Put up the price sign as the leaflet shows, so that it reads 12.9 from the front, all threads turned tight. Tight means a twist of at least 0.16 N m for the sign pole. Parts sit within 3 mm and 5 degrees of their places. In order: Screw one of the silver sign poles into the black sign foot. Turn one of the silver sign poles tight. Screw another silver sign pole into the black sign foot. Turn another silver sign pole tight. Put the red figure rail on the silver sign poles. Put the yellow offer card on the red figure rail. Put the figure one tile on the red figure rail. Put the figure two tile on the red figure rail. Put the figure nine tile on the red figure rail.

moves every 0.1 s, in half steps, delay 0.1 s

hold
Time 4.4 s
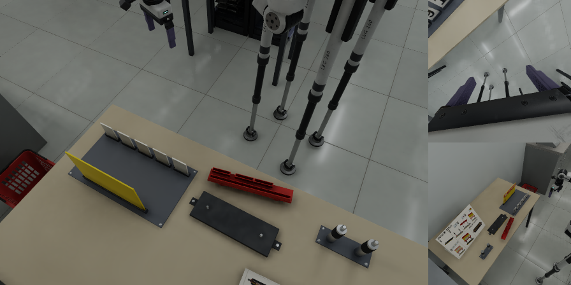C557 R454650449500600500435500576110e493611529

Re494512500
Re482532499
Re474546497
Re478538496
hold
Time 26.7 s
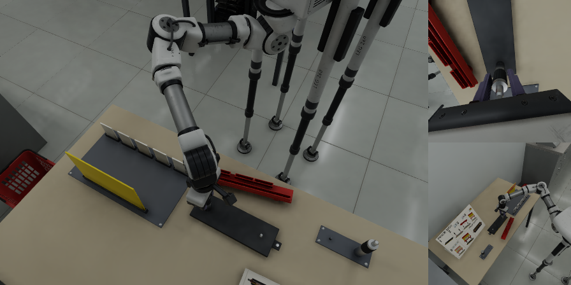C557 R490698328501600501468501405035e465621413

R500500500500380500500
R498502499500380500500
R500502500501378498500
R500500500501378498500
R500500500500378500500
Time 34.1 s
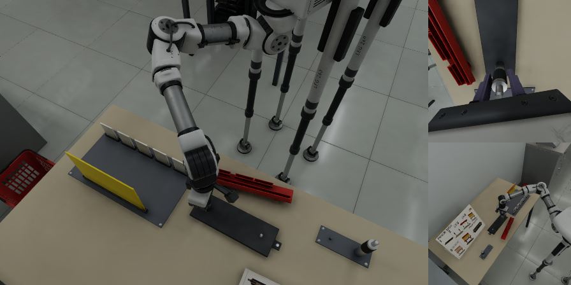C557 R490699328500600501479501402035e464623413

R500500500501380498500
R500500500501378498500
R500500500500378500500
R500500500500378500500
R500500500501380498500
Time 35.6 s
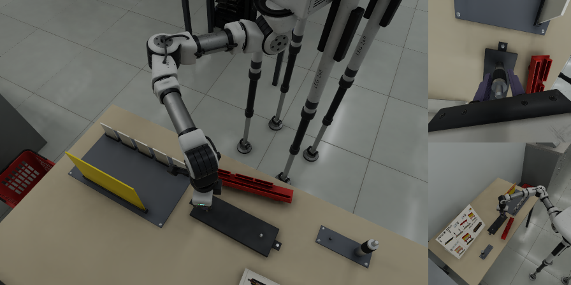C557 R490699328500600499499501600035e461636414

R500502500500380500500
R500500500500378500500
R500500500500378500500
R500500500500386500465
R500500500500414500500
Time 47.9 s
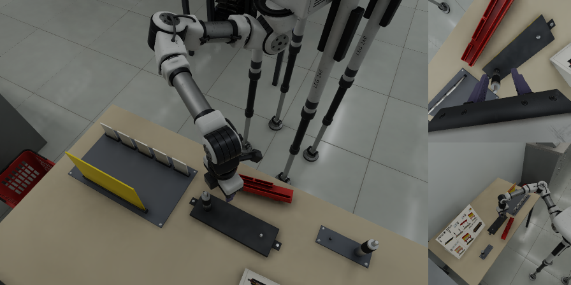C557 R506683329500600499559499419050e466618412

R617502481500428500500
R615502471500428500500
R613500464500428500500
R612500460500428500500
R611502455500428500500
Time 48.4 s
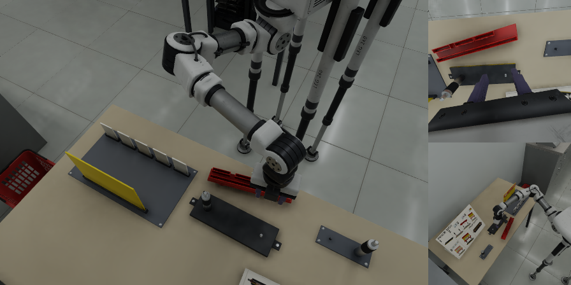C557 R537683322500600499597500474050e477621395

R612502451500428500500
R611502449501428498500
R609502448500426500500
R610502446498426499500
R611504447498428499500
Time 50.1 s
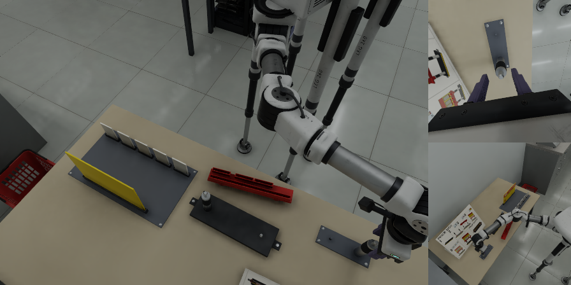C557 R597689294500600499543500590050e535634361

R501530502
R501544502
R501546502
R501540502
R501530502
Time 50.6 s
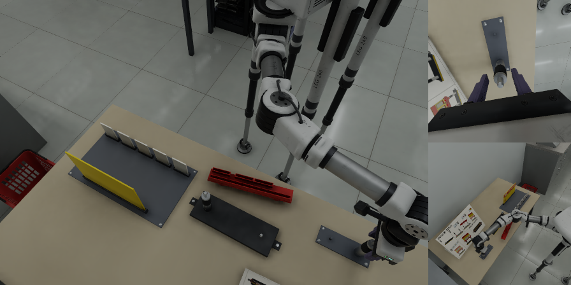C557 R598697295500600499543500590050e535638360

R500516500
hold
hold
R499500502501500498464
hold
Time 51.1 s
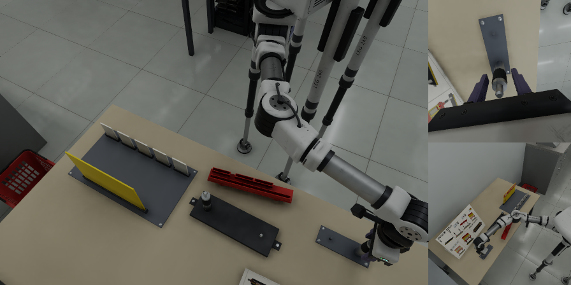C557 R598701295500600499544501590050e534640360

R500500500500500500500
hold
hold
hold
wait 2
R498482499500488500500
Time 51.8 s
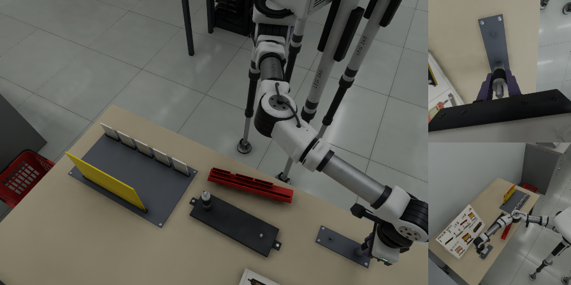C557 R598701295501600499543500590026e534640360

R498462499500474500500
R494442500500462500500
R485436502500452500500
R454446508500438500500
R424464513500428500500
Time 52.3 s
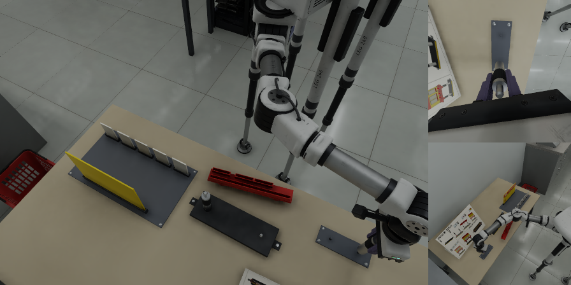C557 R596690295501600499518500598026e533635361

R396484518500424500500
R383498520502422501500
R376502521502422501500
R376502521502420501500
R376502521500420500500
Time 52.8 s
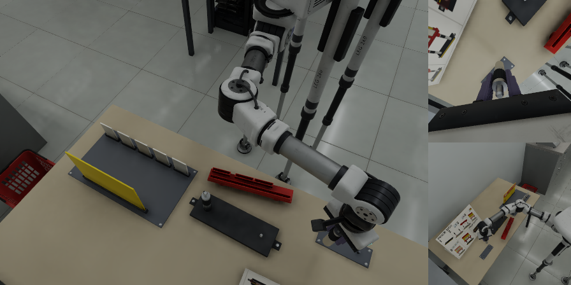C557 R569686300501600499451501587026e508633368

R378504521500422500500
R383504520502426501500
R392504519502430501500
R417514515499438502500
R446526510499448502500
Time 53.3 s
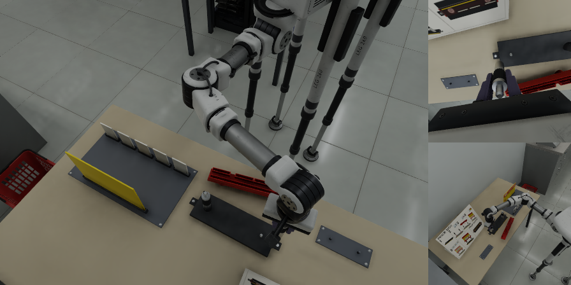C557 R537687305501600499406501534026e486635380

R474530505500462500500
R489528501500476500500
R498516499500488500500
R500506500
hold
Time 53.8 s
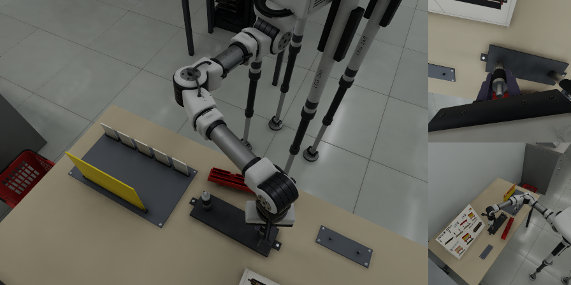C557 R530693306501600499400501504026e482639384

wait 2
R500502500
R500506500
R499510498
R499510498
R500510500
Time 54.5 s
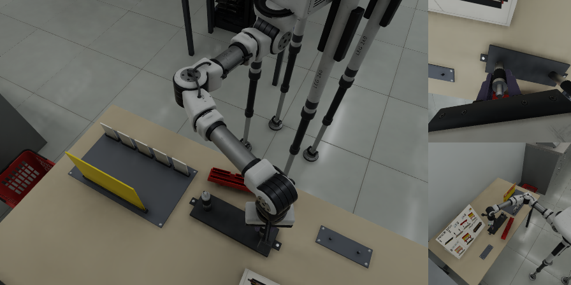C557 R530695306501600499400501504026e482640384

R500510500
R500510500
R500508500
R500508500
R500500500
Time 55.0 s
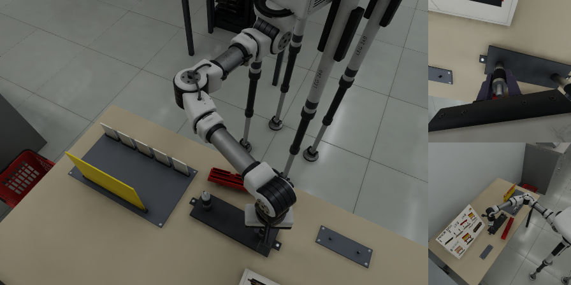C557 R530698306501600499400501504026e482641384

hold
hold
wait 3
R500500500502546501500
R498500499501594502500
R498500499499614502500
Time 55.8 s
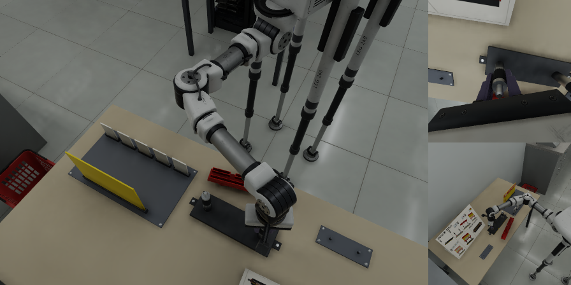C557 R530698306501600499401501516026e482641384

R498500499499614502500
R498500499499614502500
R498500501499616502500
R498500501501616502500
R498500501501616502500
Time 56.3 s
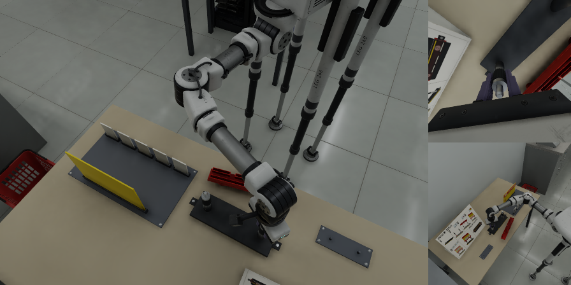C557 R530698306500600499466501594026e482639384

R498500501501614502500
R498500501501614502500
R498500501501616502500
R498500501501616502500
R498500501501614502500
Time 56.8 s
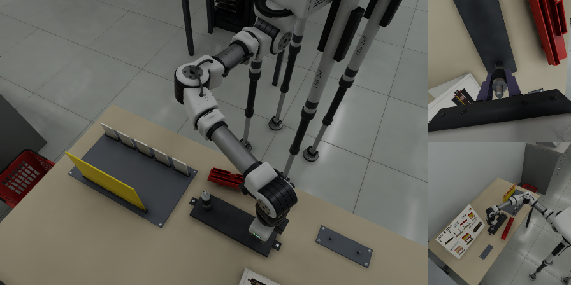C557 R530698306500600499566500576026e482636384

R498500501501614502500e502496499
R498500501501616502500
R498500501501616502500
R499500502501616502500
R499500502502614501500
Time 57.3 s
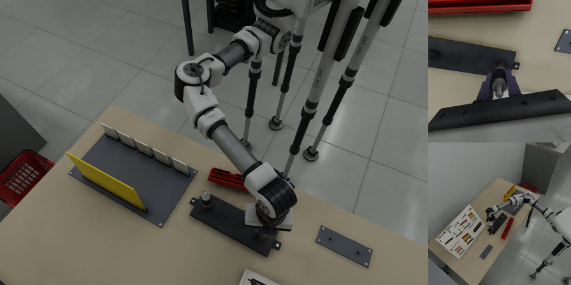C557 R530698306500600500598500479026e483634384

R499500502502614501500
R499500502502616501500
R499500502502616501500
R499500502502614501500
R499500502502614501500
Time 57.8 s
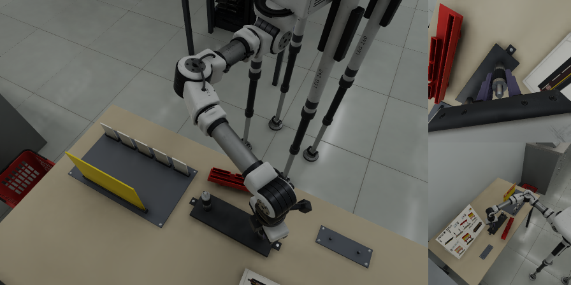C557 R530698306501600500529499404026e483631384

R499500502502610501510
R499500502502584501509
R500500500502552501500
R500500500502524501500
R499500502502508501500
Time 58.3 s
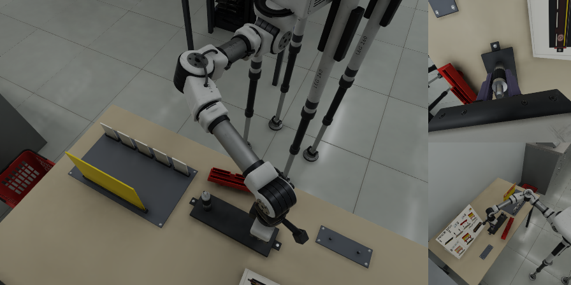C557 R530698306501600500449500414026e484627384

hold
R500500500
hold
hold
R500500500500450500500
R500500500500400500500
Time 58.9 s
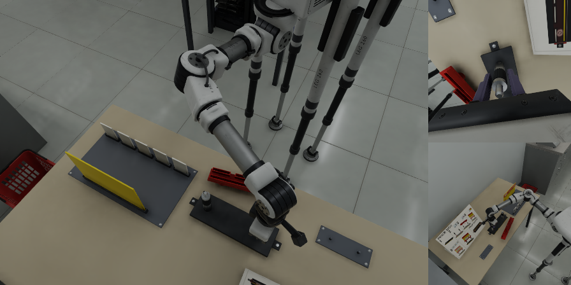C557 R530698306500600500446500416035e485627384

R500500500501380498500
R500500500501380498500
R498500499500380500500
R500500500500378500500
R500500500501378498500
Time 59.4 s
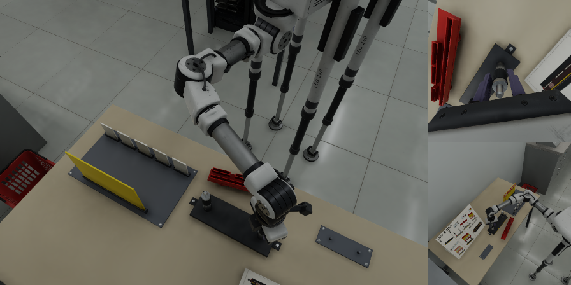C557 R530698306500600501544500410035e484631384

R500500500501378498500
R500500500500380500500
R500500500500380500500
R500500500500378500500
R500500500501378498500
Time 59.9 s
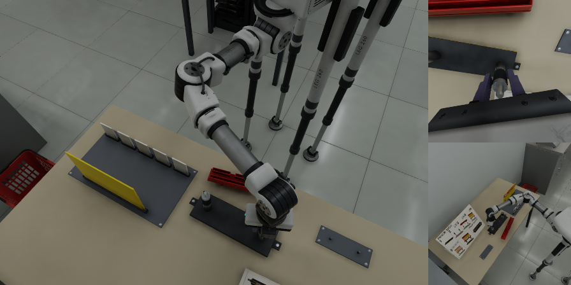C557 R530698306499600501600501501035e483634384

R502500501501380498500
R500500500501380498500
R500500500500378500500
R500500500500378500500
R500500500501380498500
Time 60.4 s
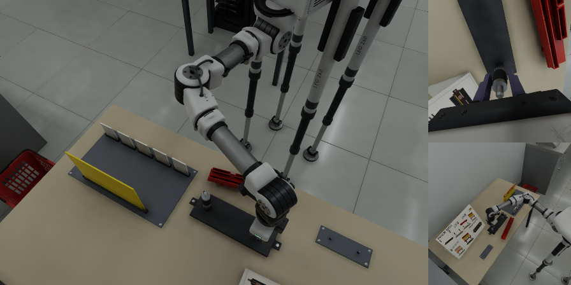C557 R530698306499600500543500590035e482637384

R500500500501380498500
R500500500500378500500
R500500500500378500500
R501500498500380500500
R500500500500380500500
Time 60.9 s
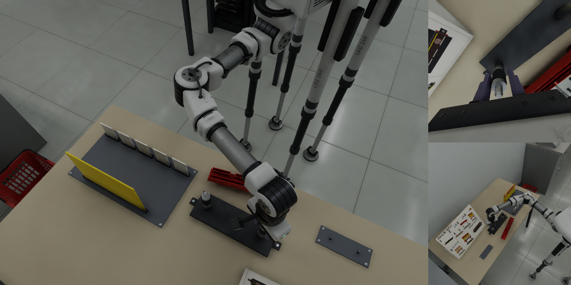C557 R530698306500600499437500578035e482639384

R500500500501378498500
R500500500502384499465
R500502500502410501500
R502500501500442500500
R500500500500472500500
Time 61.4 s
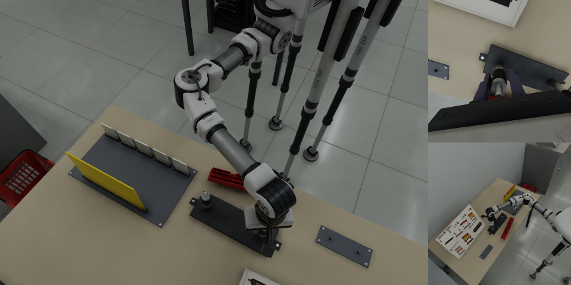C557 R530698306500600500401500486035e482641384

R500500500500490500500
hold
hold
hold
hold
R500500500500550500500e501508498
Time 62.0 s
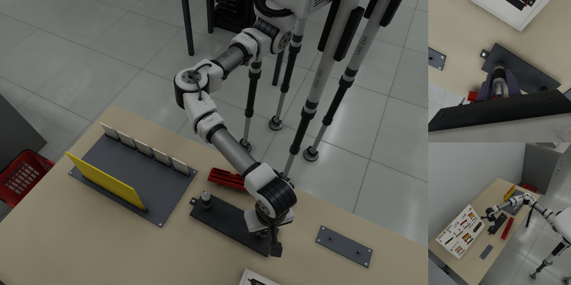C557 R530698306500600500404500473026e482641384

R500500500499600502500
R498500499499620502500
R498500499499620502500
R498500499499622502500
R498500499499622502500
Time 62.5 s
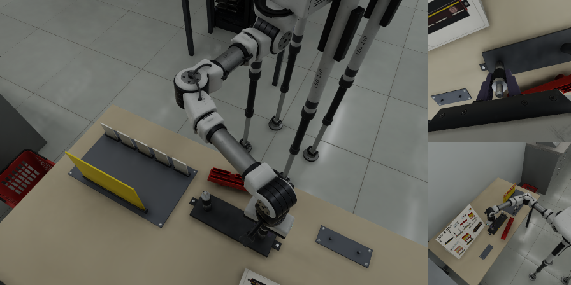C557 R530698306501600500420501560026e482641384

R498500499499622502500
R498500499501622502500
R498500501501622502500
R498500501501620502500
R498500501501620502500
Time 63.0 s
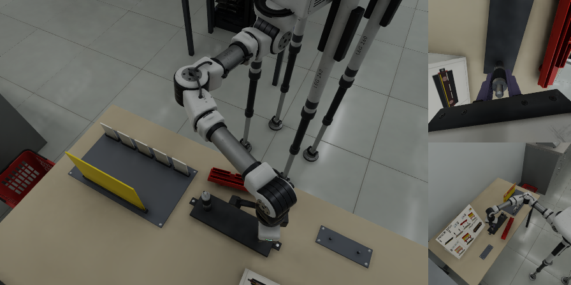C557 R530698306501600499520501598026e482639384

R498500501501622502500
R498500501501622502500
R498500501501622502500
R498500501501622502500
R498500501501620502500
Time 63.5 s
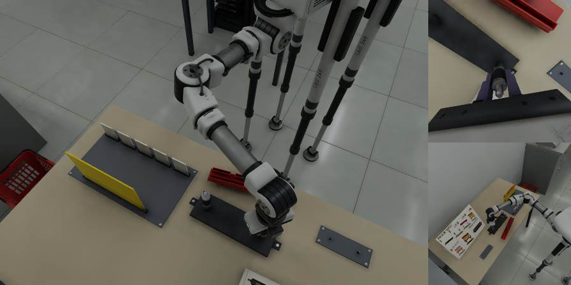C557 R530698306500600499597500525026e482636384

R499500504502620501500
R499500502502622501500
R499500502504622501500
R499500502502622501500e505492497
R499500502502620501500
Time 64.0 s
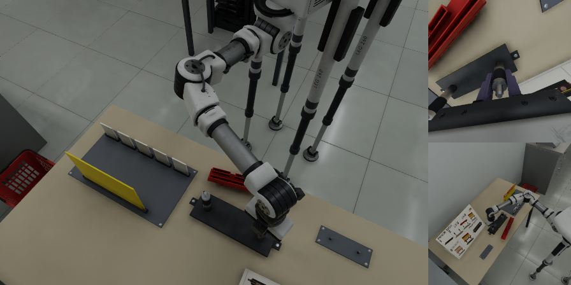C557 R530698306500600500564499423026e483632384

R499500502502620501500
R499500502502622501500
R499500502502616501510
R499500502502590501509
R500500500502560501500
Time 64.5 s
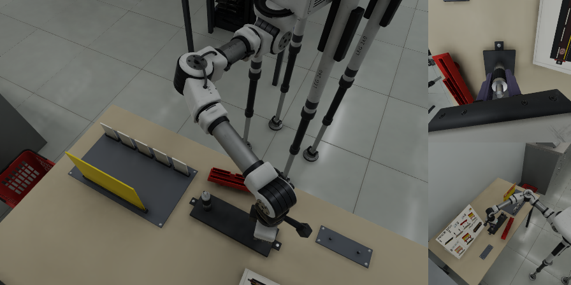C557 R530698306500600500463500407026e484629384

R500500500500530500500
R500500500500510500500
hold
hold
hold
hold
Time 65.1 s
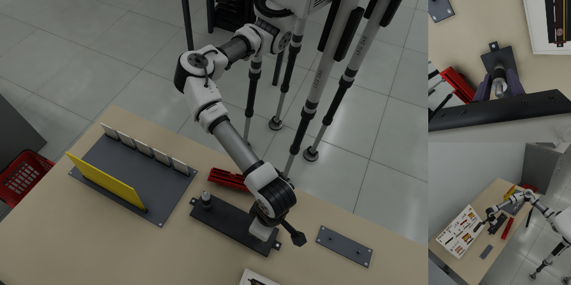C557 R530698306500600500445500416035e484627384

R500500500500450500500
R500500500500400500500
R500500500501380498500
R500500500501380498500
R500502500500380500500
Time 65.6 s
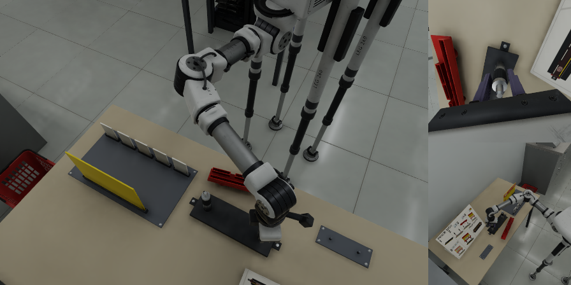C557 R530698306501600500511500401035e484630384

R500500500500378500500
R500500500500378500500
R500500500500380500500
R500500500500380500500
R500500500501378498500
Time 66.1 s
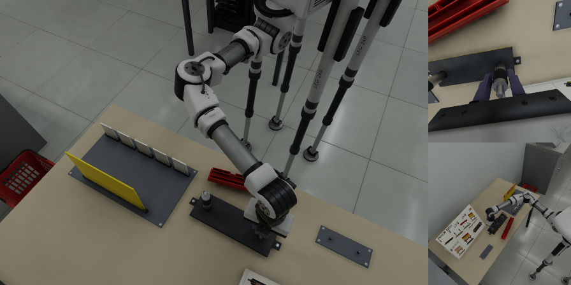C557 R530698306500600500594500467035e483634384

R500500500501378498500
R500500500500380500500
R500500500500380500500
R500500500500378500500
R500500500501378498500
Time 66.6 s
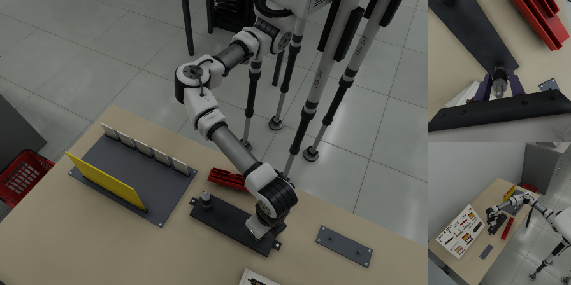C557 R530698306499600500571500571035e482636384

R502500501501380498500
R500500500500380500500
R500500500500378500500
R500500500500378500500
R501500498500380500500
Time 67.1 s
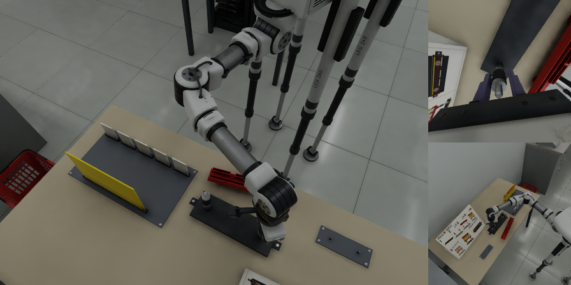C557 R530698306500600499467501594035e482639384

R500500500500380500500
R500500500502378499500
R500500500502378499500
R500502500500384500465
R500502500500410500500
